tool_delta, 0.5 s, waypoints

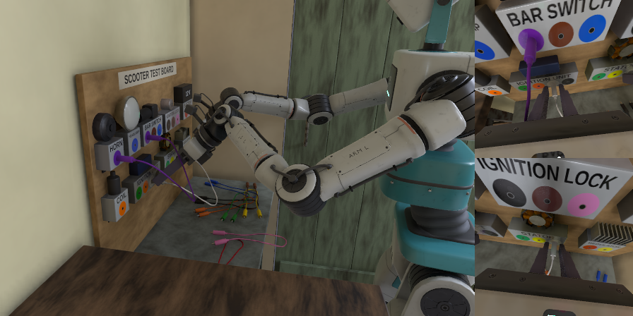R -171 386 1108, -62 78 11, 17 0 99, 26. L -199 378 906, -71 69 10, 17 3 98, 26. Base. Camera 1320, 1 33 95, 100 -3 0

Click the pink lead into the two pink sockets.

R447501437500507500500 L478499418500503496500 B500500500
